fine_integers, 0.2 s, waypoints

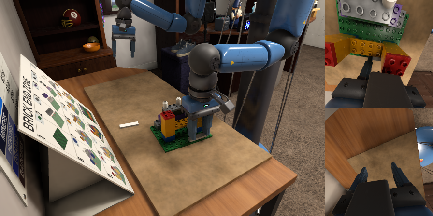R 460 -303 144, 15 -3 -99, -96 24 -15, 70. L 448 232 45, 0 0 -100, -99 13 0, 36. Base. Camera 776 605 446, -41 -74 -54, -86 51 -4
45965,-30270,14382,-18754,23918,-1768,7012,44776,23232,4544,-20735,23570,16,3611,0,0,0

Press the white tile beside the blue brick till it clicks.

45966,-30274,14376,-18744,23926,-1833,7013,44770,23239,4549,-20751,23588,-22,3609,-32,-1,3
